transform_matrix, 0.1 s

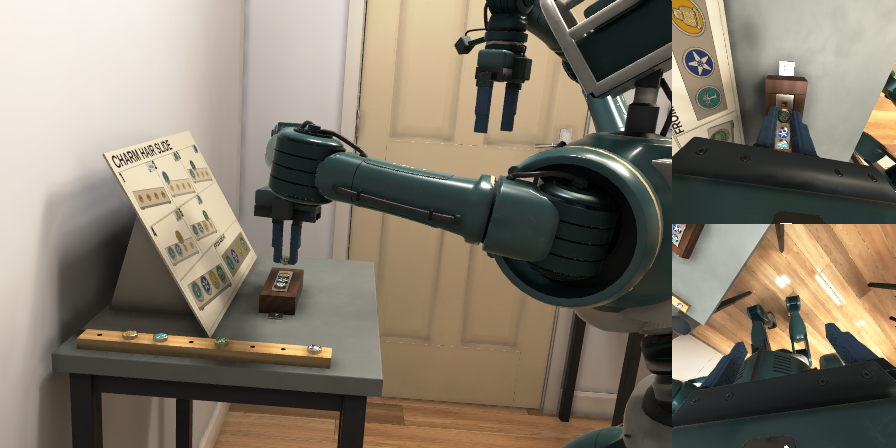R 270 -101 1127, 0 0 -100, 0 -100 0, 110. L 552 105 869, 0 0 -100, -92 -40 0, 18. Base. Camera -107 899 1178, 56 -80 -23, -81 -58 7
right matrix: 1.000 0.000 0.000 0.270 0.000 -1.000 0.000 -0.101 0.000 0.000 -1.000 1.127; gripper: 0.110
left matrix: 0.398 -0.917 0.003 0.552 -0.917 -0.398 0.002 0.105 -0.001 -0.003 -1.000 0.869; gripper: 0.018
base: 0.000 0.000 0.000

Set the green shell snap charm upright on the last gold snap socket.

left matrix: 0.398 -0.918 0.002 0.552 -0.918 -0.398 0.003 0.104 -0.001 -0.003 -1.000 0.866; gripper: 0.000
